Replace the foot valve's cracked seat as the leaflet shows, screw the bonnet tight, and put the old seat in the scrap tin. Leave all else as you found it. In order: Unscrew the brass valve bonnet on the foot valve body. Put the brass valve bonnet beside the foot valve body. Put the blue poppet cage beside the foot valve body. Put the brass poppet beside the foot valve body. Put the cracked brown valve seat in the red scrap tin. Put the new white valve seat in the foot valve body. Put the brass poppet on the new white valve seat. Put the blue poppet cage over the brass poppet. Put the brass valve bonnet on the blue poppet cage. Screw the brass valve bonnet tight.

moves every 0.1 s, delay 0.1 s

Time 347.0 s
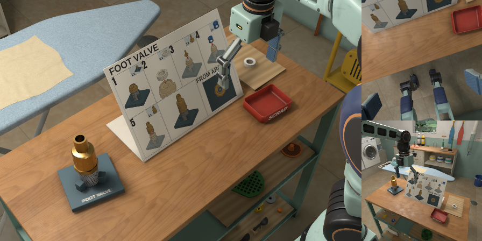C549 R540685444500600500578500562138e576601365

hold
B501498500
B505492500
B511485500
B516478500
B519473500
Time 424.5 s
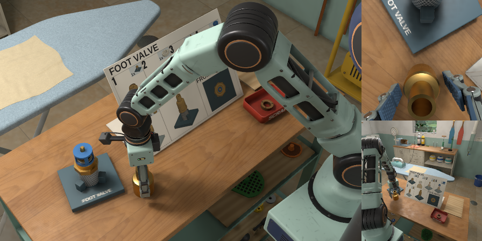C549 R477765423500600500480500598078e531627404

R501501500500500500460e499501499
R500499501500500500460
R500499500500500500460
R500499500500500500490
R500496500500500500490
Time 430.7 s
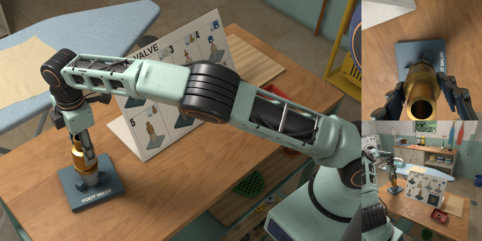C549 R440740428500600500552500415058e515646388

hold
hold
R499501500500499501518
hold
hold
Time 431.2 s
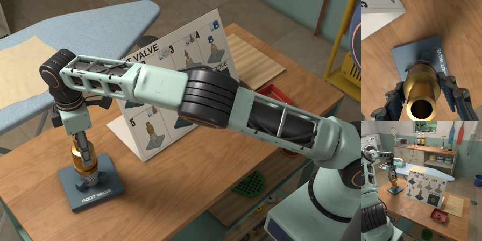C549 R440740428501600500543500410058e515647388

R500501500
hold
hold
R500500500500496500500
R500500500500477500500
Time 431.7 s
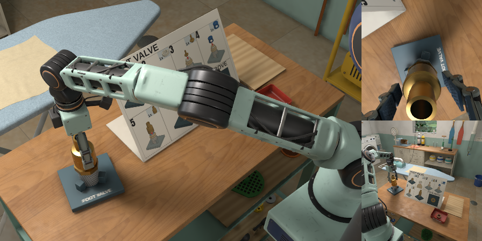C549 R440740428500600500544500410076e515647387

R500500500500456500500
R500499500500447500500
R500499501500446500500
R500500500500446500500
R500500500500446499500
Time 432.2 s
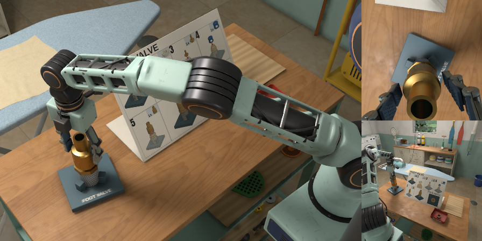C549 R440740428500600500594500466076e516644392

R500500500500446499500
R500499500500446500500
R501499500500446500500
R500500500500445500500
R500500500500446499500
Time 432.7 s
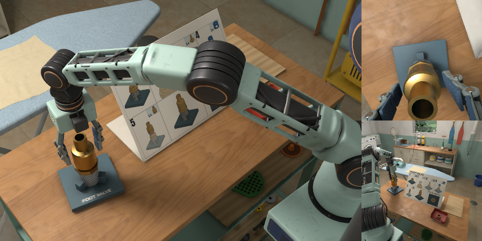C549 R440739428500600500577500564076e518642398

R500500500500446499500e502499509
R500499500500446500500
R500500500500446500500
R501500501500446499500
R500500500500446499500
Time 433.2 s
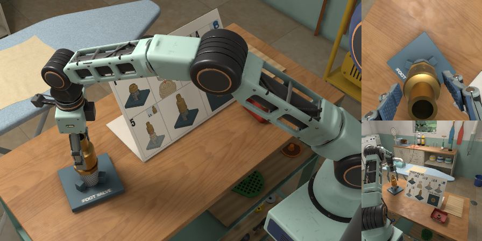C549 R440739428500600500484500599076e520640404

R500500500500446499500
R500500500500446500500
R500500500499445500500
R500499500500446499500
R500500500500446499500e501502507
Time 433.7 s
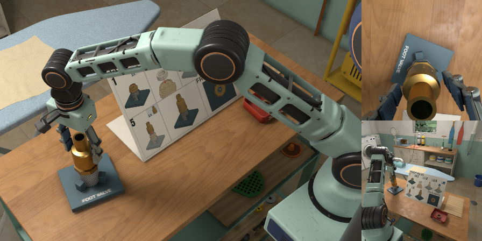C549 R440739428500600500407500536076e522641411

R500500499500446500500
R500500500500446500500
R500499501500450499500
R500500500500469499500
R500500499500489500500
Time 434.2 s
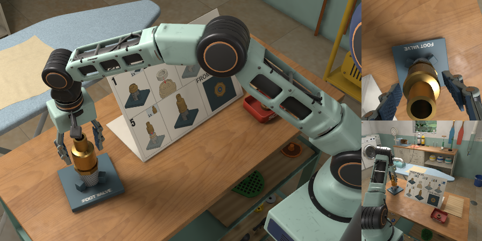C549 R440739428501600500420501439076e523642416

hold
R500500501500500500460
R500500501500501500460
R500500500500501500460
R500500500500500500460
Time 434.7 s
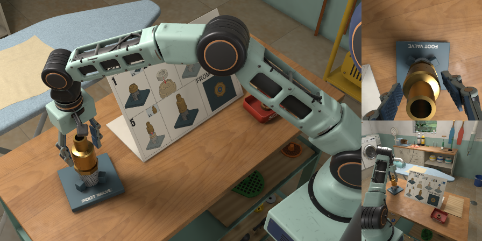C549 R440739428501600500427501432068e523642417

R500500500500500500460
R500500500500500500490
R500500500500504500490
R500500500500523500490
R500500500500544501500
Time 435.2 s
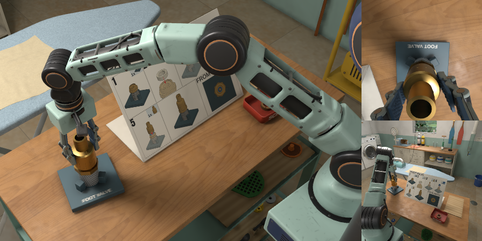C549 R440739428500600500425501434058e523642417

R500501500500553501500
R500501500500554501500
R500500500500554501500
R500500500500555501500
R500500500501554501500
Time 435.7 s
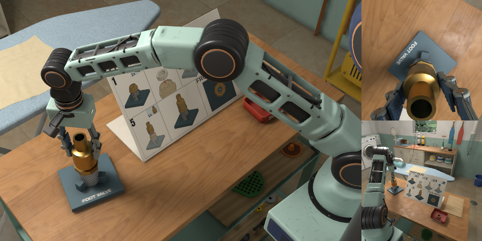C549 R440739428501600499403501523058e522641412

R500500500501554501500e498498485
R500500500501554501500
R500500500501554501500
R500500500501554500500
R500500500501554500500
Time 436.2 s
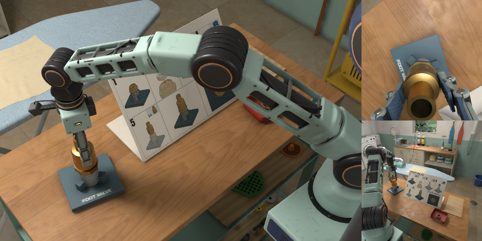C549 R440739428500600499470501595058e520641406

R500500500501554500500
R500500500501555500500
R500500500501555500500e496503485
R500500500501554500500
R500500500501554500500
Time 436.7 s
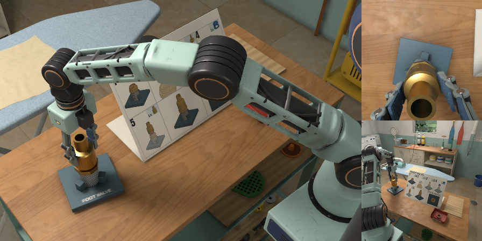C549 R440739428500600499567501574058e519641399

R500500501500554500500
R500500501500554500500
R500500501501554500500
R500500500501555500500
R500500500500554500500e495507486
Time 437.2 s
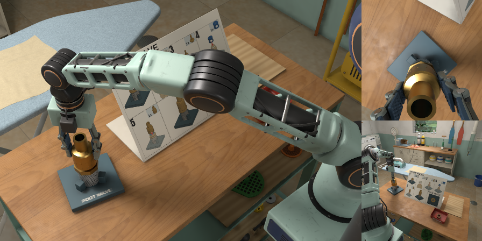C549 R440740428500600500598500479058e517644393

R500500501500554500500
R500500501501551500500
R500500501501531500500
R500500501501511500500
hold
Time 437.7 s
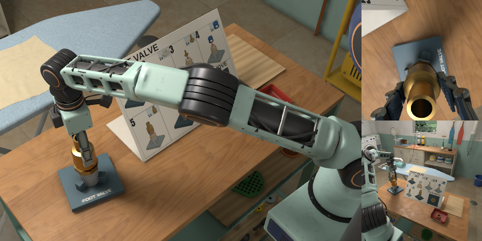C549 R440740428500600500546500411058e515647388

hold
R500500501501500500518
hold
hold
hold
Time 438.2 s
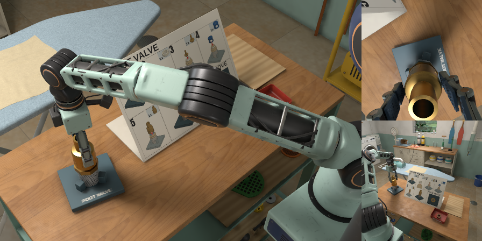C549 R440740429500600500544500410072e515647388

R500500499500496500500
R500500499500476500500
R500500500500456500500
R500500500500447500500
R500500500500446499500
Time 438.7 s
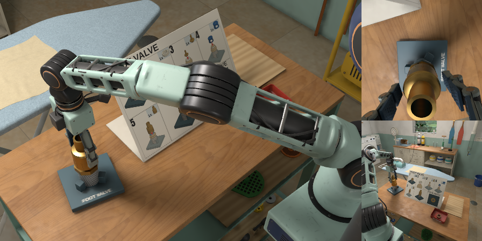C549 R440740428500600501572501431076e516645389

R500500500500446499500
R500500500499446500500
R500500500499446500500
R500500500500446500500e503497508
R500500500500446500500
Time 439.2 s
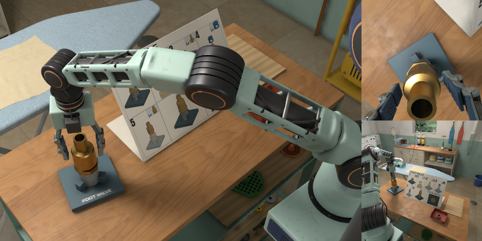C549 R440740428500600500596500527076e518642396

R501500500500446499500
R500500501500445499500
R500500500500446500500
R500500499500445500500
R500499500500445500500
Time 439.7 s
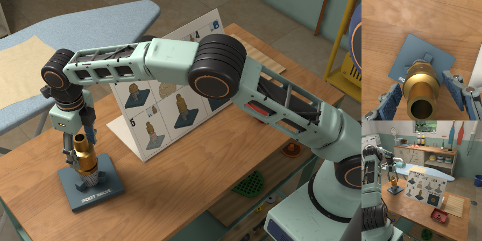C549 R440740428500600500525500597076e519641402

R500500500500446499500
R500500500500447499500
R500501500500446500500
R500500500500446500500e502499507
R500500500500446499500
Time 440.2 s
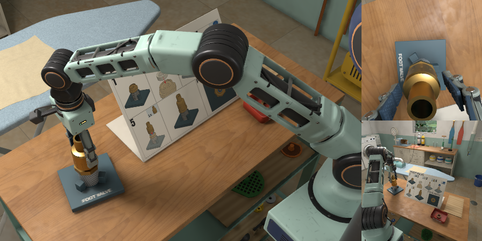C549 R440740428500600500429500570076e521641409

R500501499500446499500
R500501501500446500500
R500499500499446500500
R500499499500446499500
R500500500500450499500
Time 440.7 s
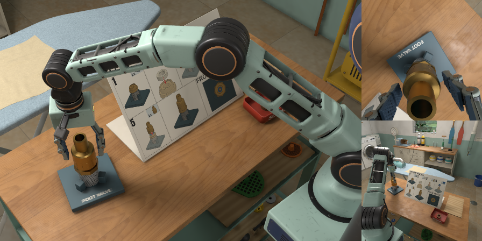C549 R440739428500600500403500474076e522641414

R500500500500469500500
hold
hold
R499500500500501500460
R500500500500500500460
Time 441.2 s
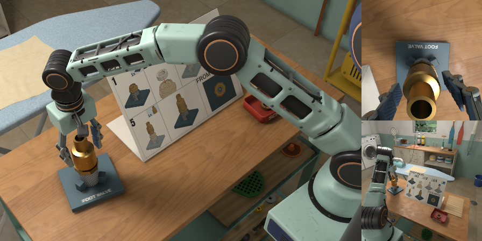C549 R440739428500600500427500432076e523642417

R500501500500500500460
R500500500500500500460
R500500500500500500460
R500500500500500500490
R500500500500504500490
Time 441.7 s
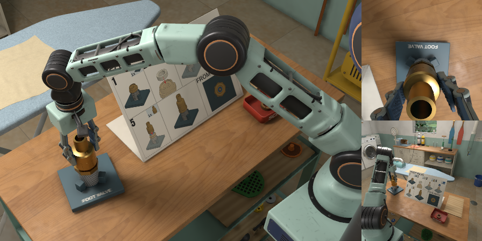C549 R440739428500600500427501432058e523642417

R500500500500523500490
R500500500500544501500
R500500500500553501500
R500500501500554501500
R500500501500554501500
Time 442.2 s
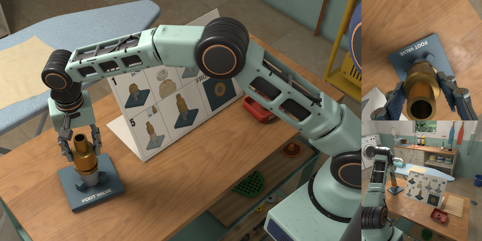C549 R440739428501600500402501481058e522641414

R500500501500554501500
R500500500501554501500e498497485
R500500500501554501500
R500500500501554500500
R500500500501555500500
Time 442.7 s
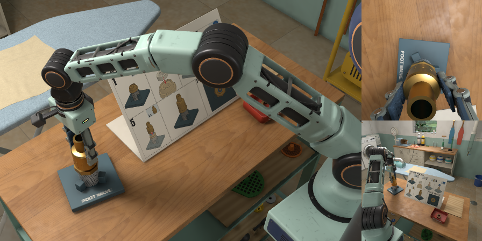C549 R440740428500600499434501575058e521641408

R500500500501554500500
R500500500501554500500
R500500500501554500500
R500500500501555500500e497501484
R500500500501555500500
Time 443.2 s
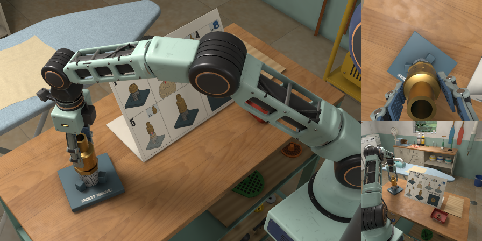C549 R440740428500600499531501595058e519641402

R500500500501554500500
R500500500501554500500
R500500500501554500500
R500500500500554500500
R500500500500554500500
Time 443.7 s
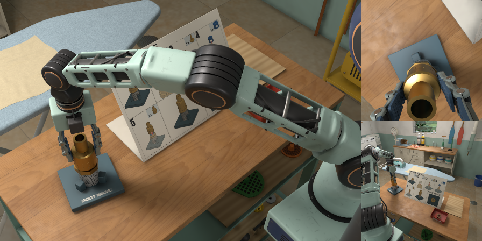C549 R440740428500600500598500520058e517643395

R500500500500555500500e496507487
R500500500500554500500
R500500500501555500500
R500500500501551500500
R500500500500531500500
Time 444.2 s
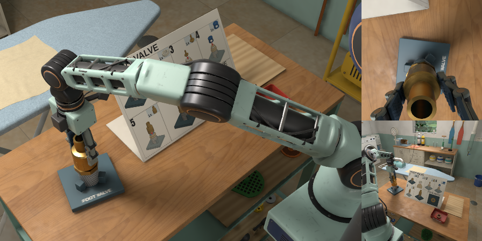C549 R440740428500600500567500426058e515646389

R500500500500510501500
hold
hold
R500500500501500500518
hold
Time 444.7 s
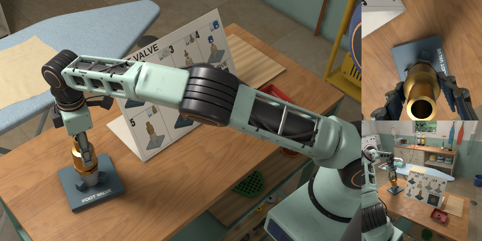C549 R440740428500600500544500410058e515646388

R500500500
hold
R500500500500496500500
R500500500500477499500
R500500500500456499500
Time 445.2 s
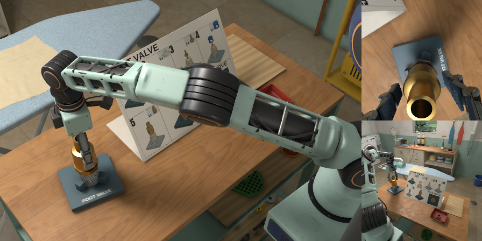C549 R440740428500600501546501411076e515646388

R500500501500447500500
R500499501500446500500e503495508
R500499500500446500500
R500501499500446499500
R500500500500445499500
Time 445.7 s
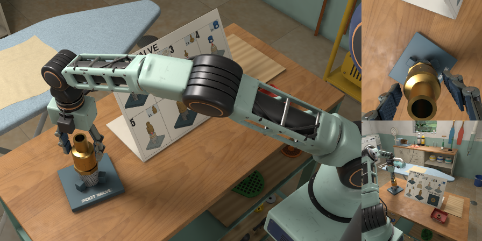C549 R440740428499600500599501485076e517644393

R500499500500446500500
R500499500500446500500
R500500500500446499500
R500501500500445499500
R500500500500446499500
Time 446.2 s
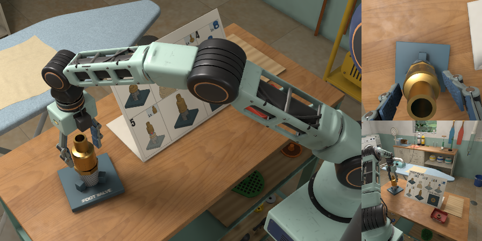C549 R440740428500600500562500578076e519642399

R500499500499446500500
R500500500499446500500e502499509
R500501500500446499500
R500501499500446499500
R500500501500446500500
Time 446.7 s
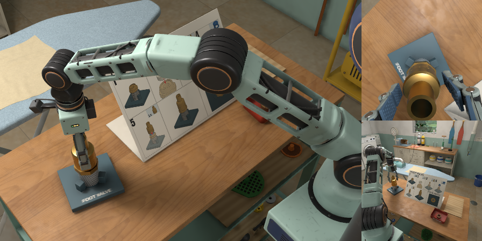C549 R440740428500600500464500593076e520641405

R500499501500446500500
R500500499500446500500
R500501499500446499500
R500500500500446499500
R500500500500446500500
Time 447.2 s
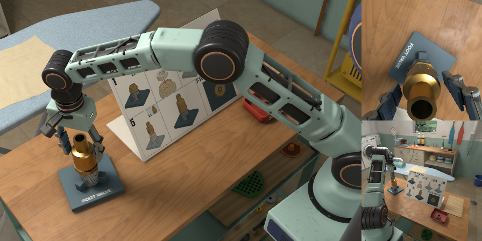C549 R440740428501600500400501505076e522642413

R500500500500446500500
R500500500500449499500
R500500500500469499500
R500500500499490500500
hold
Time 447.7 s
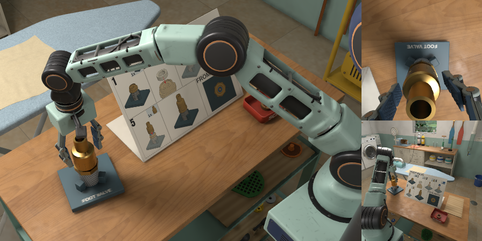C549 R440740428501600501426501433076e523642417

R500500500500500500460
R500500500500500500460
R500500500500500500460
R500500500500500500460
R500500500500500500490
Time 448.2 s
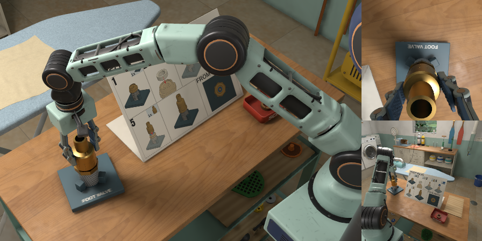C549 R440740428500600500427500432058e523642418

R500500500500500500490
R500500500500504500490
R500501500500523500500
R500501500500544501500
R500501500500552501500
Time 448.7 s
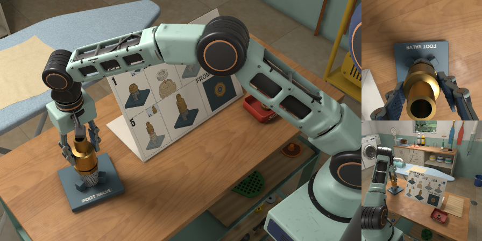C549 R440740428501600500417500444058e523642417

R500500500500554501500e497496485
R500500500500554500500
R500500500501553500500
R500500500501554500500
R500500500501554501500
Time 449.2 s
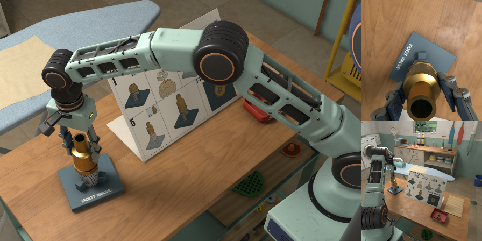C549 R440740428500600499409501541058e521641410

R500500500501554501500
R500500500501554501500
R500500500501553500500
R500500500501554500500
R500500500501554500500
